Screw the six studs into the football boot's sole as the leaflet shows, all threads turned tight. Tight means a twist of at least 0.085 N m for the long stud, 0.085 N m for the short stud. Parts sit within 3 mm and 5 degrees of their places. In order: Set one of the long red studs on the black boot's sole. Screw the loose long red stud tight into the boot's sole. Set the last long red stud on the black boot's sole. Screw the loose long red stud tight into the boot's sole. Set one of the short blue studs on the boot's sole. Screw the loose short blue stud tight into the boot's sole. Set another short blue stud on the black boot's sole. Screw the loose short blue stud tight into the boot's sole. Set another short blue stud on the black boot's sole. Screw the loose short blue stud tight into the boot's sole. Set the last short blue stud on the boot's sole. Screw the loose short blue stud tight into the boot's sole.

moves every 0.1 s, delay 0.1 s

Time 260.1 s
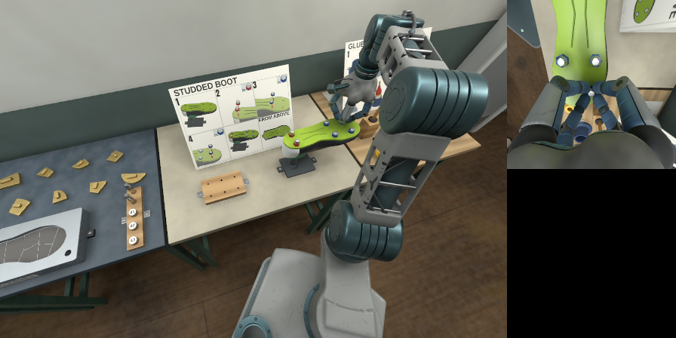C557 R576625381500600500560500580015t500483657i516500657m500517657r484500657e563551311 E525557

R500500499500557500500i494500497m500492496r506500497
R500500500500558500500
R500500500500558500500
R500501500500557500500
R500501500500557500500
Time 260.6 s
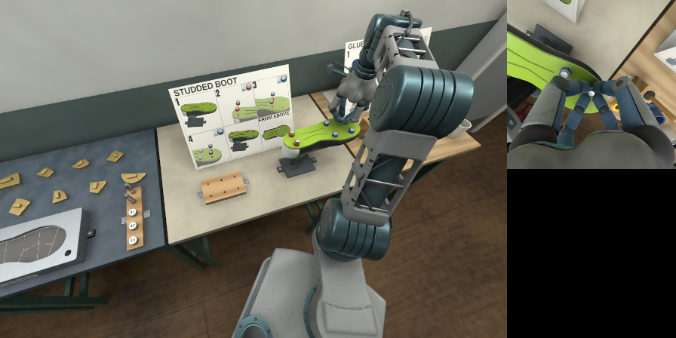C557 R576625381500600500599500489014t500483657i517500657m500516657r484500657e559552312 E525557

R500501500500557500500
R500501500500558500500
R500500500500558500500
R500500500500557500500
R500501500500557500500
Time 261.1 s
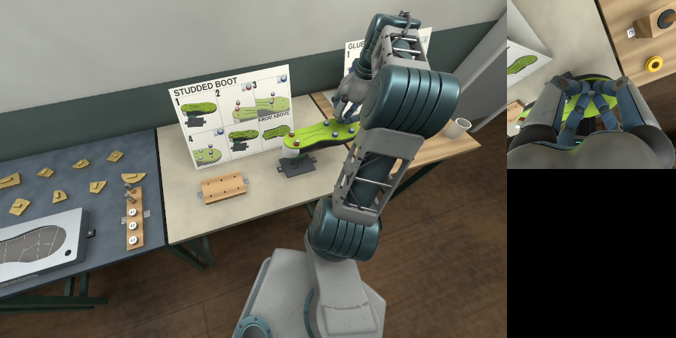C557 R576625381500600500541500409014t500483657i517500657m500516657r484500657e556552312 E525557

R500501500500555499500i495500498m500495498r504500499
R500501500500541499500t500501499i498500499m500498499r502500499
R500501500500524500500t500499500i501500500m500501500r499500500
R500501500500510500500t500497500i503500500m500503500r497500500
Rt500496500i504500500m500504500r496500500
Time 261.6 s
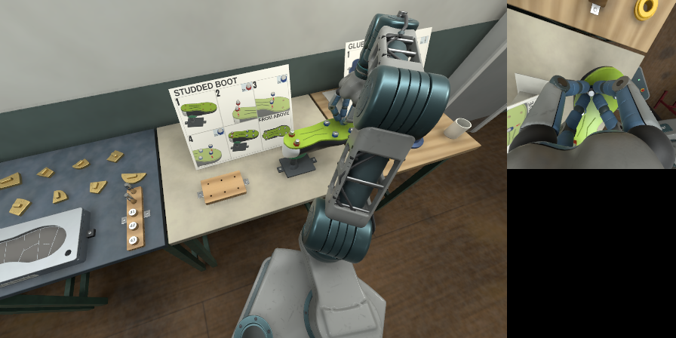C557 R576625381500600500480500402017t500481657i518500657m500517657r482500657e554553313 E525557

Rt500497500i503500500m500503500
Rt500499500i503500500m500502500
R500499500500500500500t500499500m500502500r498500500
hold
Rr498500500
R500500500500489500500t500499501m500501501
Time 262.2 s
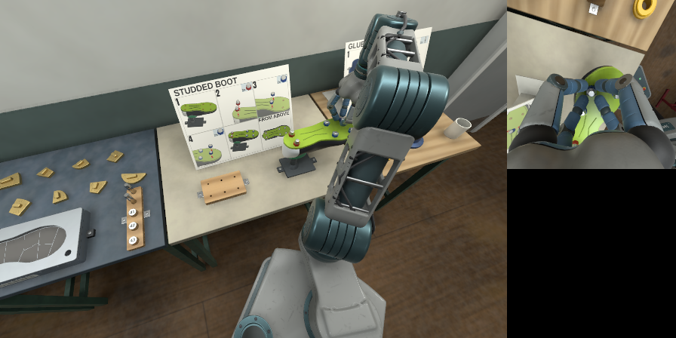C557 R576625381500600500480500402024t500478657i522500657m500521657r479500657e554553313 E525557

R500500500500468500500m500501501
R500500500500451500500
R501500500500444500500
R501500500500442500500e503499499
R500500500500442500500
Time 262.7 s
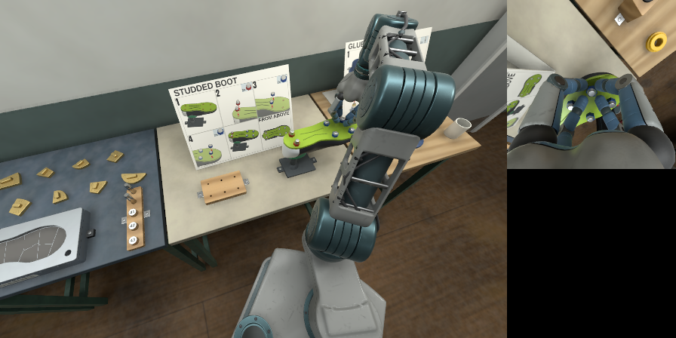C557 R576625381500600500549500413026t500477658i522500657m500522658r478500657e555552312 E525557

R500500500500443500500
R501500499500443500500
R501500500500443500500
R500500500500442500500
R500500500499442500500
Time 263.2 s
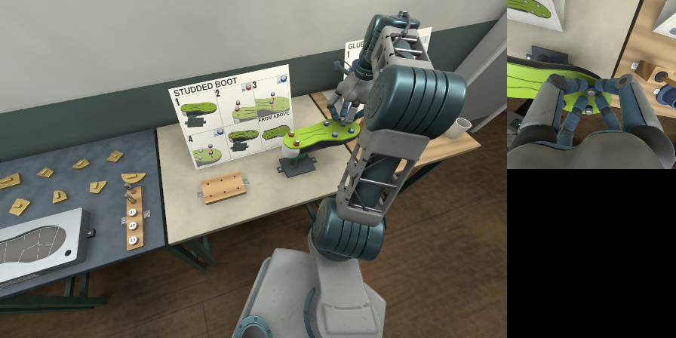C557 R576625381501600500600499497026t500477658i522500657m500522658r478500657e559552311 E525557

R500500500499443500500
R500500500500443501500
R500500500500443501500
R501499500500443500500
R500499500500443500500
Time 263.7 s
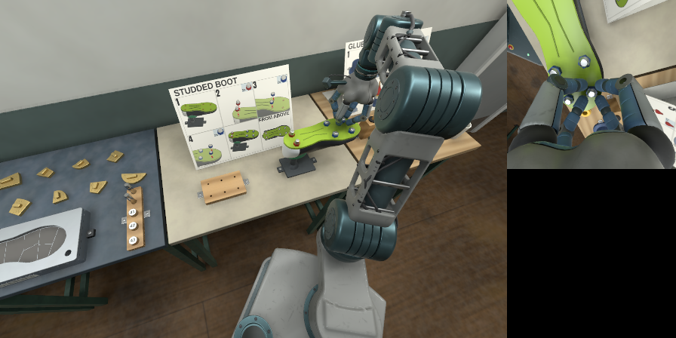C557 R576625381500600500553500585026t500477658i522500657m500522658r478500657e562551311 E525557

R500500500500442500500
R500500500500442500500
R500500500500443500500
R500500500500443500500
R500500500500443500500
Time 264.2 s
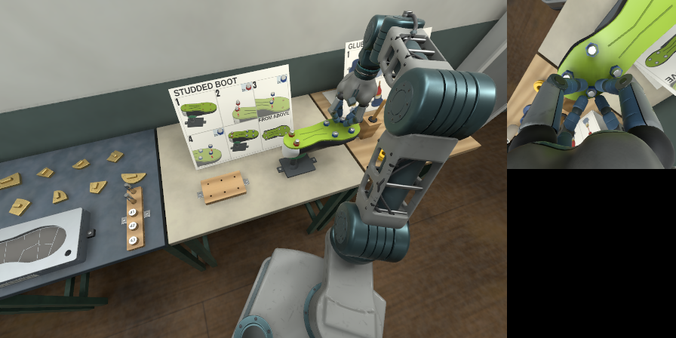C557 R576625381500600500454500589026t500477658i522500657m500522658r478500657e567552310 E525557

R500500500500443500500
R500500500500443500500
R500500500500443500500
R500500500500443500500
R500500500500442500500
